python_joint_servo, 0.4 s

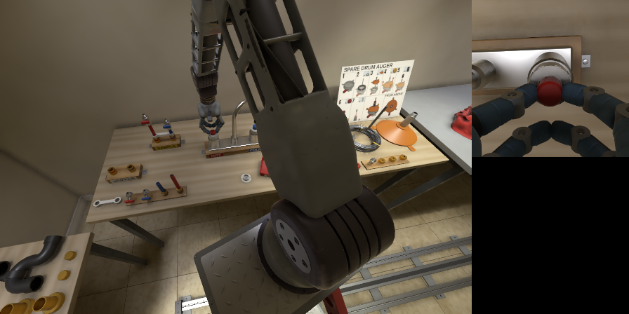R joints 2 48 101 0 31 -74, 772 -21 142, 0 0 -100, 31 95 0, 18, tips 18 -17 146, 18 17 146, -18 6 142, -18 -5 142. Torso joints 538. Base. Head -28 54. Camera 199 156 721, 53 -27 -81, -46 -89 0
arm.servo_j([0.037, 0.832, 1.765, -0.003, 0.548, -1.286])
arm.gripper.move(0.018)
arm.move_thumb(0.018, -0.017, 0.146)
arm.move_index(0.018, 0.017, 0.146)
arm.move_middle(-0.018, 0.006, 0.142)
arm.move_ring(-0.018, -0.005, 0.142)
torso.move(0.538)
base.move(0.000, 0.000, 0.000)
head.move(-0.481, 0.936)

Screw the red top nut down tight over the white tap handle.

arm.servo_j([0.059, 0.817, 1.802, 0.002, 0.525, -0.361])
arm.gripper.move(0.003)
arm.move_thumb(0.018, -0.003, 0.140)
arm.move_index(0.018, -0.003, 0.138)
arm.move_middle(-0.018, -0.002, 0.137)
arm.move_ring(-0.018, 0.003, 0.138)
head.move(-0.483, 0.936)
